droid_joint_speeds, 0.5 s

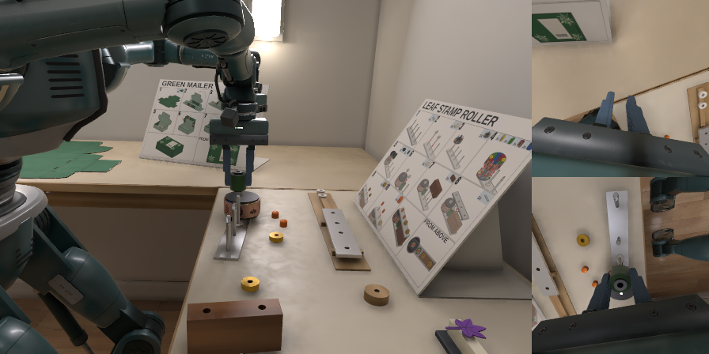R joints 102 3 -106 93 -79 75 -7, 392 61 107, 0 -1 -100, -100 -6 0, 30. L joints 113 78 -115 108 -87 85 -97, 404 400 131, 1 0 -100, 81 -59 1, 21. Torso joints 339. Base. Camera 410 -676 328, 5 96 -28, 100 -4 3

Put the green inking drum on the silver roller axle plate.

[-0.04, 0.00, -0.03, 0.00, -0.04, -0.03, 0.00, 1.00, 0.00, 0.00, 0.00, 0.00, 0.00, 0.00, 0.00, 0.81, 0.000, 0.000, 0.000, 0.000]
